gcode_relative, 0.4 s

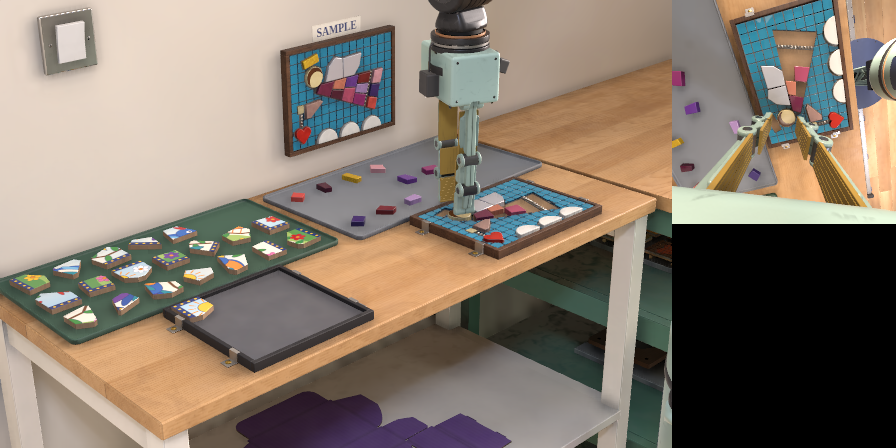R 568 22 54, 0 0 -100, -94 35 0, 48. Camera -598 1236 723, 71 -58 -39, -64 -76 -2

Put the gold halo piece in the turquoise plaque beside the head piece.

G91 G1 X77.1 Y-1.2 Z16.1 A-0.4 B-0.5 C7.0 S49.4
